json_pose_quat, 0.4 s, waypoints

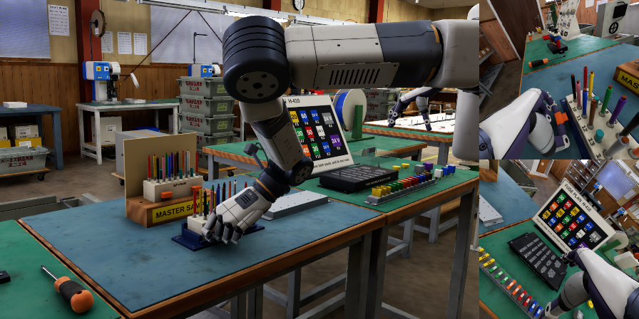R 356 -471 209, 0 0 -100, 100 0 0, 96, tips 15 -12 123, 21 106 124, 4 106 125, -13 107 122, -28 104 102. L 522 283 16, 42 -6 -91, -20 -98 -2, 12, tips 18 -28 106, 18 -65 107, 7 -44 63, -10 -43 56, -22 -42 51. Base. Camera -24 963 372, 58 -79 -20, -80 -59 2
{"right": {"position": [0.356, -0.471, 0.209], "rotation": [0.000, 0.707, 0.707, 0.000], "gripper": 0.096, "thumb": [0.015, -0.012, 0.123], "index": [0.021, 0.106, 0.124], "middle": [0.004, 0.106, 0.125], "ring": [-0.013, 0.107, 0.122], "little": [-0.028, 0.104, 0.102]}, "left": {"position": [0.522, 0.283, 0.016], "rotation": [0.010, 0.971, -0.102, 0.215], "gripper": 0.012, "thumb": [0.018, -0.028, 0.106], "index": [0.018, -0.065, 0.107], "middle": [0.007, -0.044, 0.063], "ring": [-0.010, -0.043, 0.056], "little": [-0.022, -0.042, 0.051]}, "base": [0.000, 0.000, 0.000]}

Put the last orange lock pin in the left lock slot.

{"left": {"position": [0.529, 0.281, 0.016], "gripper": 0.000, "thumb": [0.019, -0.037, 0.103], "index": [0.020, -0.054, 0.103], "ring": [-0.011, -0.042, 0.056]}}
